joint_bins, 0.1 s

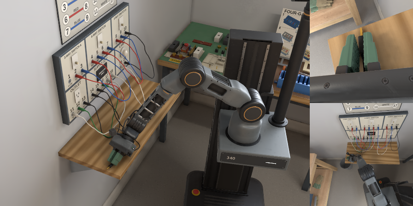R joints 78 50 96 -77 -43 -140, 301 -544 23, 76 -39 -53, -47 -88 -1, 11. Torso joints 466. Base. Camera 1388 -236 1213, -78 -10 -62, -15 99 3

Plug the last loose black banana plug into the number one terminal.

128 124 130 126 128 131 0 128 128 128 128
